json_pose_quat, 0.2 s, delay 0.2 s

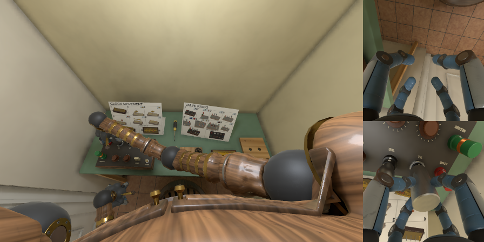R 558 393 209, 17 21 -96, 62 74 27, 52, tips 0 -36 179, 34 -1 179, 0 36 179, -35 0 179. L 214 392 35, 15 16 -98, -72 -66 -22, 59, tips 0 40 179, 39 0 179, 0 -39 179, -39 0 179. Base. Camera 102 -9 991, 53 -10 -84, -19 -98 0
{"right": {"position": [0.558, 0.393, 0.209], "rotation": [0.045, 0.338, 0.931, 0.127], "gripper": 0.052, "thumb": [0.000, -0.036, 0.179], "index": [0.034, -0.001, 0.179], "middle": [0.000, 0.036, 0.179], "ring": [-0.035, 0.000, 0.179]}, "left": {"position": [0.214, 0.392, 0.035], "rotation": [0.103, -0.910, 0.401, -0.036], "gripper": 0.059, "thumb": [0.000, 0.040, 0.179], "index": [0.039, 0.000, 0.179], "middle": [0.000, -0.039, 0.179], "ring": [-0.039, 0.000, 0.179]}, "base": [0.000, 0.000, 0.000]}

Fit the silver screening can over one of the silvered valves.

{"right": {"position": [0.558, 0.393, 0.199], "rotation": [0.046, 0.338, 0.931, 0.130], "gripper": 0.038, "thumb": [0.000, -0.021, 0.173], "index": [0.014, 0.000, 0.169], "middle": [0.000, 0.015, 0.169], "ring": [-0.013, -0.001, 0.169]}, "left": {"position": [0.214, 0.392, 0.034], "gripper": 0.060, "index": [0.040, 0.000, 0.179], "middle": [0.000, -0.040, 0.179], "ring": [-0.040, 0.000, 0.179]}}
